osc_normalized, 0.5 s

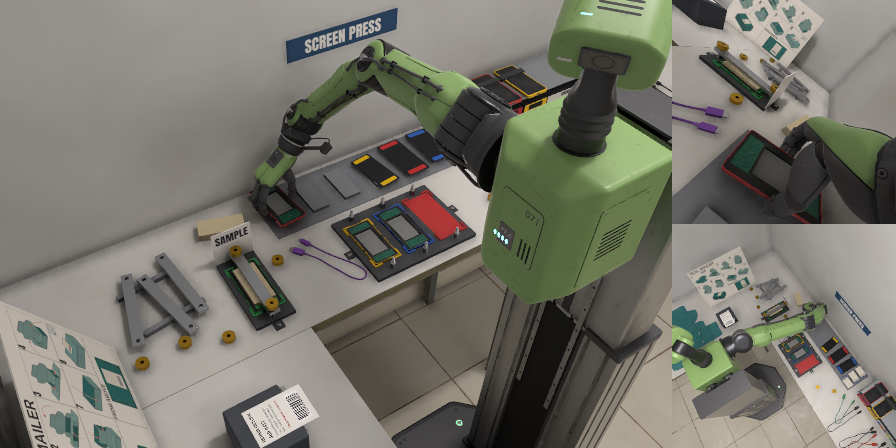R 192 -661 34, 0 -1 -100, 100 9 0, 66, tips 15 4 125, 24 86 126, 7 86 125, -10 42 58. Base. Camera 693 430 1128, -37 -61 -70, -85 53 -1

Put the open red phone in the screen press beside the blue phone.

[-0.004, 0.007, 0.176, -0.003, 0.001, -0.001, -0.07, 0.000, 0.000, 0.000, 0.000, 0.000, 0.000, 0.000, 0.000, 0.000, 0.000, 0.000, 0.000, 0.000, 0.000, 0.000]
